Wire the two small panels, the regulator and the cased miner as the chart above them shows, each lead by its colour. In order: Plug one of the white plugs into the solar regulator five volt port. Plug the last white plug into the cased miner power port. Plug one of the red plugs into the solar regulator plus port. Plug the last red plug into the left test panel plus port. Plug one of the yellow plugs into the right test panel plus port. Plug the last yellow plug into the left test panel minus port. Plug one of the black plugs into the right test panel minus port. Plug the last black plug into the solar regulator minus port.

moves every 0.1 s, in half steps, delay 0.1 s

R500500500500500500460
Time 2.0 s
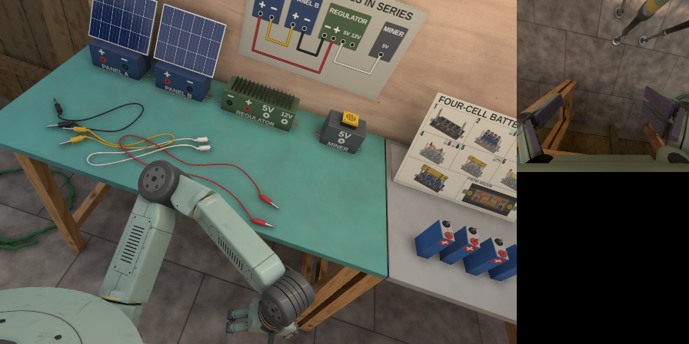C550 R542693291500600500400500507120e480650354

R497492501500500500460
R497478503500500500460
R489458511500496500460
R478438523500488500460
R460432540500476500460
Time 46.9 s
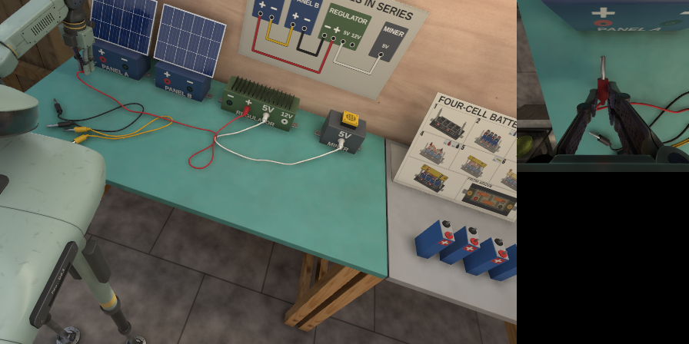C550 R385685498500600499596500473016e358653419

R506504517
hold
hold
hold
hold
R499500508500498500500
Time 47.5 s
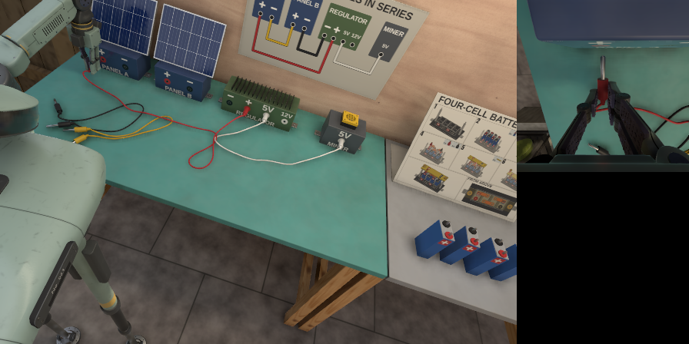C550 R387686502500600500596500474016e359654421

R500500515
R503500520
R506500522
R506500522503500499500
R508500523
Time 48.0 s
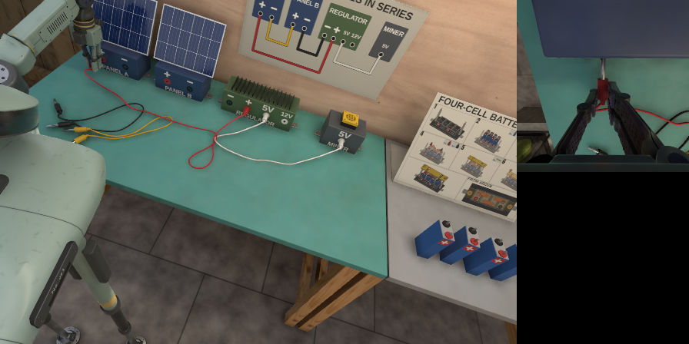C550 R387686507500600500597500475016e364654424

R509500525503502499500
R510500528504502500500
R510498528
R509498525
R509498521504500500500
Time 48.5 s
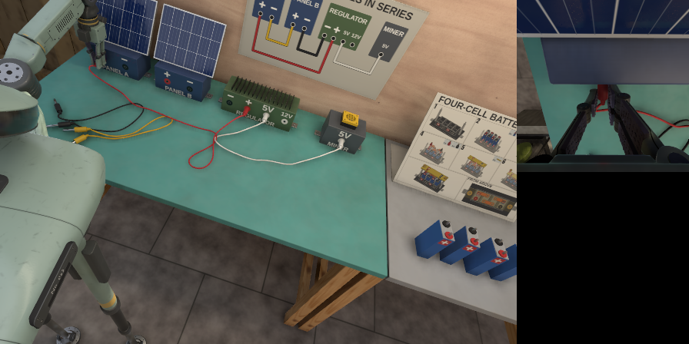C550 R389687512500600501597500474016e372655429

R507498514
hold
hold
R502500505503500499500
R499500497498500499500
R498500495
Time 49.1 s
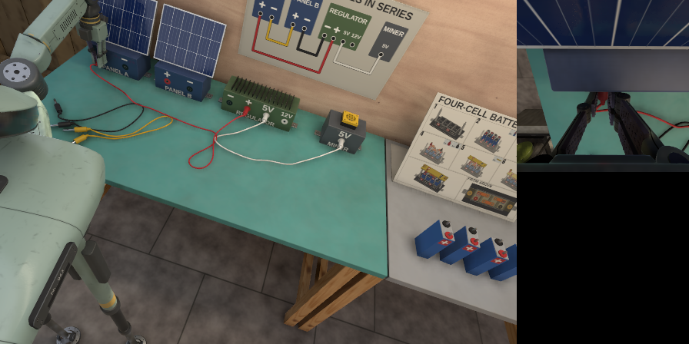C550 R389686513500600500597500474016e372655429

hold
hold
R500500500500500500500
hold
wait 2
R499500497500500500510
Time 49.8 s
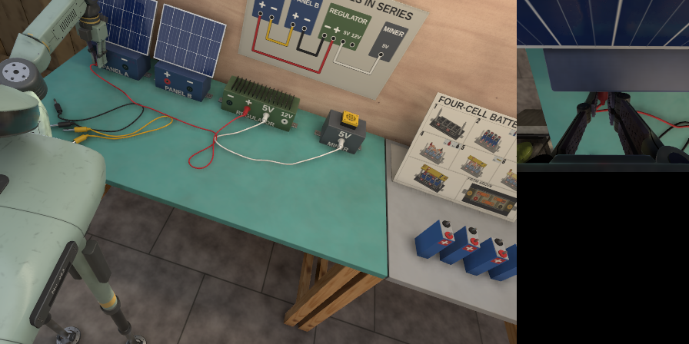C550 R389687513500600500597500474016e372655429

hold
hold
R500498500
hold
R500492494497500501500
